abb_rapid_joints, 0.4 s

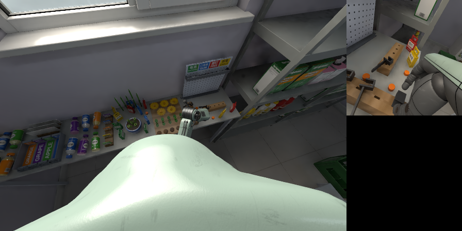R joints 24 -1 117 -25 -84 60, 494 -257 919, 25 3 -97, 11 -99 0, 21, tips 20 28 149, 20 84 150, 8 53 89, -13 48 79. Torso joints 716. Base. Camera 96 -9 1679, 50 -7 -87, -14 -99 0
MoveAbsJ [24.0,-1.1,116.8,-24.7,-84.4,60.1], vmax, fine, tool0;
g_MoveTo 21.4;
Set_thumb [19.6,28.0,148.7];
Set_index [20.0,84.5,150.1];
Set_middle [7.8,52.6,89.4];
Set_ring [-13.4,48.4,79.3];
Set_torso [715.5];
Set_base [0.0,0.0,0.0];

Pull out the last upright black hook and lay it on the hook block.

MoveAbsJ [24.0,-1.3,115.9,-24.8,-83.3,60.6], vmax, fine, tool0;
g_MoveTo 20.9;
Set_thumb [19.9,28.1,148.7];
Set_index [19.9,84.0,150.0];
Set_middle [7.6,52.4,89.1];
Set_ring [-13.4,48.4,78.7];
Set_base [-0.1,0.0,0.0];
